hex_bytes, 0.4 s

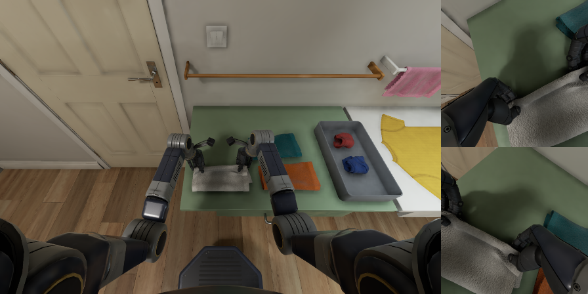R 86 730 391, -18 88 -45, -5 45 89, 2, tips 16 39 124, 21 56 125, 4 56 125, -12 50 120, -27 52 109. L -82 730 382, 24 88 -42, 5 -44 -89, 2, tips 15 -40 123, 21 -57 125, 4 -57 125, -13 -53 120, -27 -54 109. Base. Head 0 55. Camera 1559, 0 82 57, 100 0 0

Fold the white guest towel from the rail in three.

8018337F0612806796DB57E26AF86A8098CA83A7F88908267F88858118048777FF8037D37F49DE7FB864D8E7E895687180873E83480077F8217FE7928167F8780800800800800800800
